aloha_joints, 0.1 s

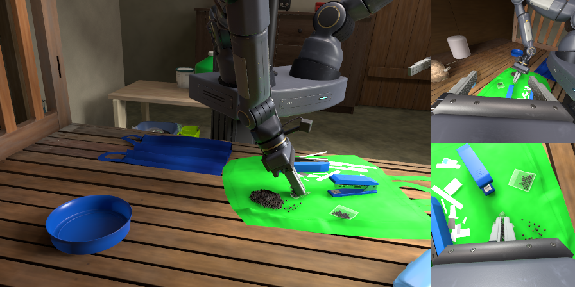R joints 27 63 -5 131 149 38 -46, 342 -182 18, 40 37 -84, 67 -74 0, 4. L joints 18 42 2 99 52 75 35, 454 101 299, -7 -97 -24, -99 9 -7, 110. Torso joints 285. Camera 830 -762 427, -77 52 -38, 55 84 3
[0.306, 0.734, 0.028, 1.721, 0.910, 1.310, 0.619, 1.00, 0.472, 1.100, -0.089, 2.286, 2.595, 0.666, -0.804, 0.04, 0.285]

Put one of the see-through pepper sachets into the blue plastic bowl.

[0.306, 0.733, 0.028, 1.721, 0.911, 1.310, 0.620, 1.00, 0.469, 1.103, -0.090, 2.284, 2.598, 0.664, -0.804, 0.03, 0.285]
